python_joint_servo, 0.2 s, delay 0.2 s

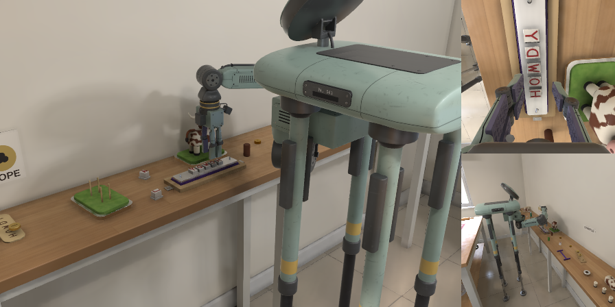R joints 63 105 -70 130 113 -95 -17, 565 35 943, 1 0 -100, 100 -5 1, 45. Torso joints 619. Base. Camera -578 923 1554, 70 -60 -40, -65 -76 0
arm.servo_j([1.099, 1.834, -1.224, 2.265, 1.981, -1.652, -0.295])
arm.gripper.move(0.045)
torso.move(0.619)
base.move(0.000, 0.000, 0.000)

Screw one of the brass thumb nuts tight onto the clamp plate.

arm.servo_j([1.371, 1.802, -1.223, 2.204, 1.954, -1.696, -0.315])
arm.gripper.move(0.046)
